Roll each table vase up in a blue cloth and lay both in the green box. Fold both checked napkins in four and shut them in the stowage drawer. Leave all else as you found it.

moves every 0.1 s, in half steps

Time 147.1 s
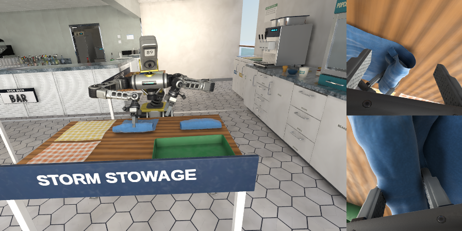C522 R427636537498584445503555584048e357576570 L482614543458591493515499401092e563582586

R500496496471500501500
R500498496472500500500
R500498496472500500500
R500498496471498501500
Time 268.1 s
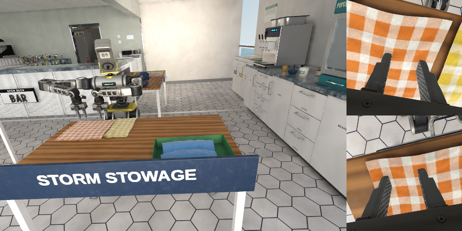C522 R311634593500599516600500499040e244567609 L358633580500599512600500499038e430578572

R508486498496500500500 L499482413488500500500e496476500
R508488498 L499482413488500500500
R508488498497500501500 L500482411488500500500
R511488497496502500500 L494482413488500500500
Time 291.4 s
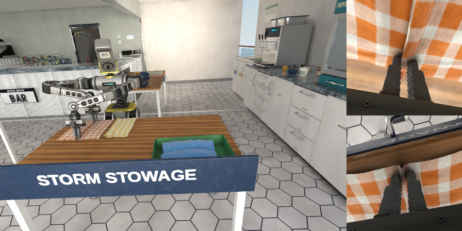C522 R334644593500600500600500498011e266567586 L332644523500598479600500498010e390582576

R499504502500500500497
hold
R497504501500500500497 L501506498502500501496
hold
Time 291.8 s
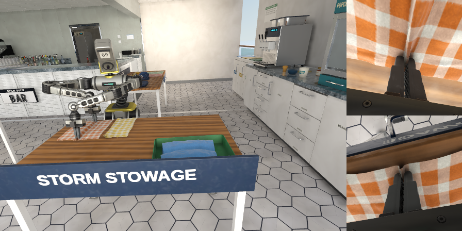C522 R334644593500600499600500498002e266568586 L332644523499598479600500498003e390582576

L500506500500500500497
R500504500502500501500
R500504500502500501497
hold
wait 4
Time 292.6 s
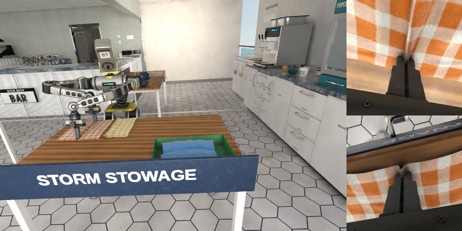C522 R334644593500600500600500498002e266568586 L332644523499598479600500498002e390582576

R500490500 L500490500
R500476500 L500476500
R499466502 L501466498
R499464502 L502464501
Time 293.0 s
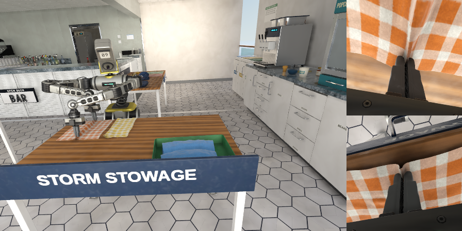C522 R334640593500600500600500498002e265565587 L332640523499598479600500498002e391580576

R500462500 L502462501
R499458502 L500458500
R499456502 L499456502
R499456502 L499454502
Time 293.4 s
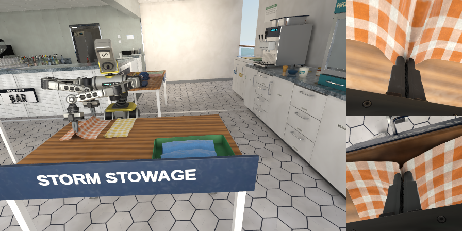C522 R334631593500600500600500498002e264560589 L332630523499598479600500498002e392575575

R499456502 L502456501
R499456502 L502456501
R499456502e496472514 L500456500
R499456502 L500456500e495470504
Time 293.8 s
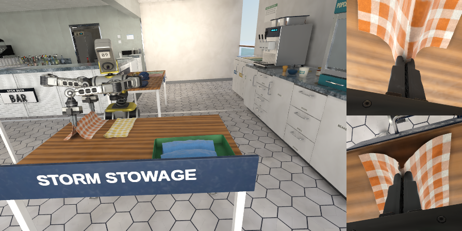C522 R334622594500600500600500498002e262555592 L332622524499598479600500498002e392571576

R499456502 L499456502
R499456502 L499454502
R500456504 L500456504
R499456506 L499456506
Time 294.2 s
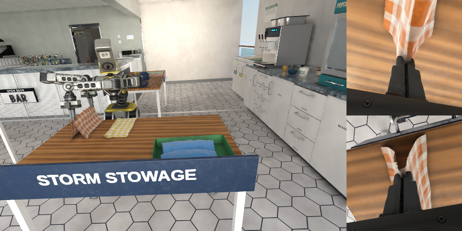C522 R333611594500600500600500498002e262550595 L332610524499598479600500498002e391565577

R498456508 L500456507
R498456508 L501456505
R500456507 L501456505
R500460507 L499460506
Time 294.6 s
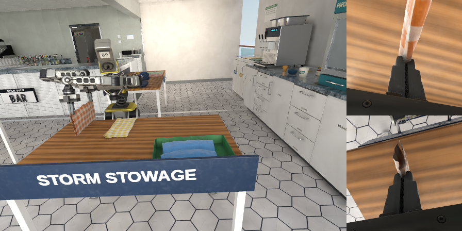C522 R333601596500600500600500498002e261546598 L332600526499598479600500498002e390560578

R500476504 L500476504
R499492502 L500492500
hold
hold
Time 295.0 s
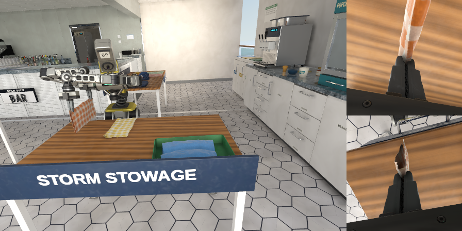C522 R333597597500600500600500498002e261544598 L332597526499598479600500498002e389558579

hold
hold
hold
hold
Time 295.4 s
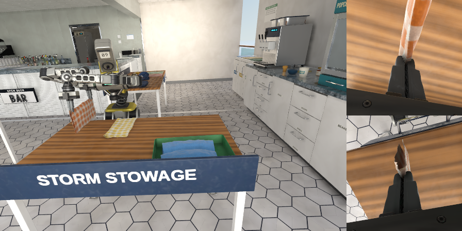C522 R333597597500600500600500498002e261544598 L332597526499598479600500498002e389558579

hold
hold
hold
hold
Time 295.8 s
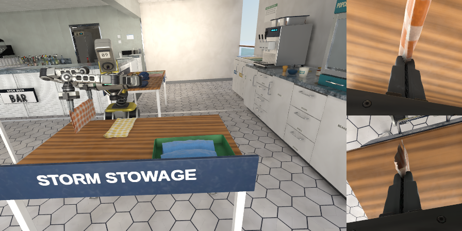C522 R333597597500600500600500498002e261544598 L332597526499598479600500498002e389558579

R493500500500500507500 L494500499500500507500
R486498501500500516500 L486502501500500516500
R480500502500500523500 L478504501500500523500
R476502502500500528500 L474502501500500528500
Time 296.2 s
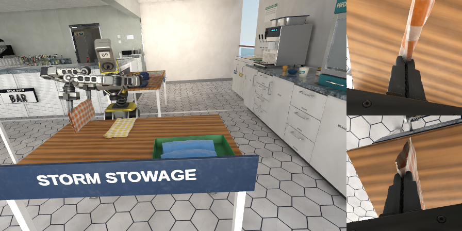C522 R329598597486599500599514498002e264542597 L328598526487597480599513498002e393560577

R471504501500500531500e530476492 L471504501500500531500e539512486
R470504503501500533500 L471504501499500532500
R471502501500500531500 L473502502499500532500
R474502501501500529500 L474502501500500531500
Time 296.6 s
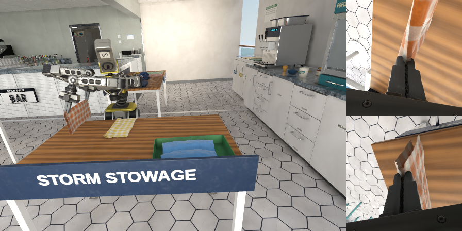C522 R323598597464593501593536499002e271538595 L322598527464591480593536498002e402563574

R477502503501500526500e529484494 L477502500502500524500
R483504501500500519500e524480503 L483504501500500519500
R492510502499500509500e515486502 L490510501500500512500
R499520502e512492500 L498520499
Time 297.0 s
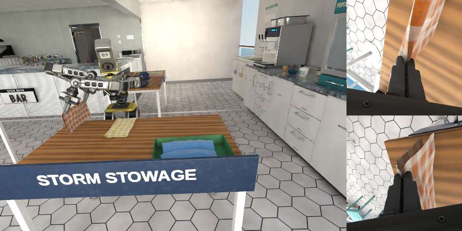C522 R320600597453588501588547499002e276535595 L319600527453586480588547499002e406568572

R503526499 L505526499
R507528500501500503500 L507528500499500502500
R513530501500500504500 L514530499500500504500
R521530501501500505500 L522532499500500507500
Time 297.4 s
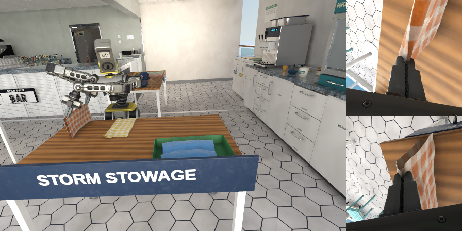C522 R322606597451587501587549499002e280535592 L321607527452585480587549499002e410572571

R526532499501500505500 L524532498
R528534500500500504500 L526534499500500504500e540520499
R529534501500500504500 L529534501500500504500
R532536501500500504500 L533534499500500504500
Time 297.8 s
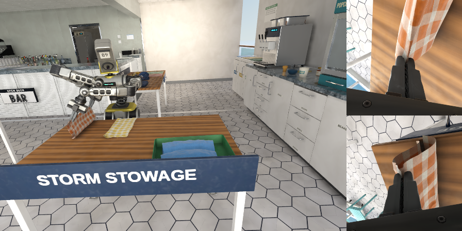C522 R329614597447585501585553499002e291538586 L328614527448583480585552498002e418577571

R535536500500500504500 L536536498500500504500
R537536501500500504500 L538538499501500505500
R538536499500500504500 L538536499501500505500
R538534499501500505500 L538534499499500506500
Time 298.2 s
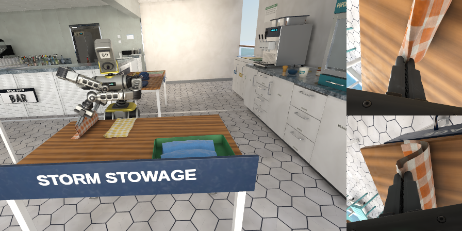C522 R337622597444583501583556499002e304543582 L336622527445581480583556499002e428584572

R539534500501500505500 L538534499499500506500
R539534500500500504500 L539534500501500505500
R539532500500500504500 L538532499501500505500
R538530499500500504500 L538530499500500504500e538516514
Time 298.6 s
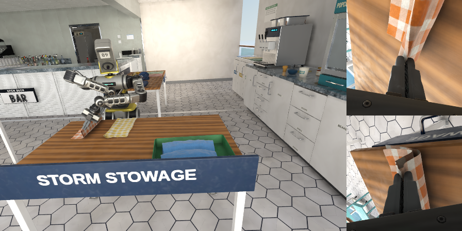C522 R346629597441580501580559499002e316549579 L344629527442579480580559499002e437590575

R535528500500500504500 L538528499500500504500e536514514
R535526500500500504500e541534497 L535526500500500504500e533516515
R535524500500500504500 L533524499500500504500
R532522501500500504500 L531522500500500504500
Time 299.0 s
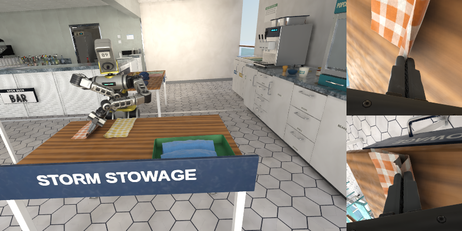C522 R353635597438578501578562498002e326556579 L352635527439577480578562498002e445593578

R528518500501500503500 L529518499500500504500
R525516501501500503500 L526516499
R523514500 L523514500501498503500
R519510500501500503500 L519510500
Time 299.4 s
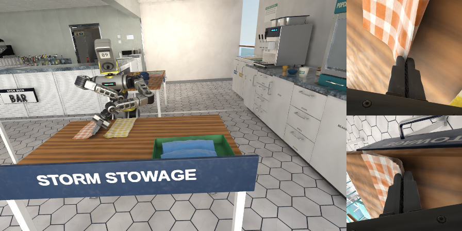C522 R359638597436577501577564499002e333560580 L358638527437575480577564499002e450596581

R511506502 L512506500
L503502499
R500500500
hold
R500500500500500500524 L500500500499500502524
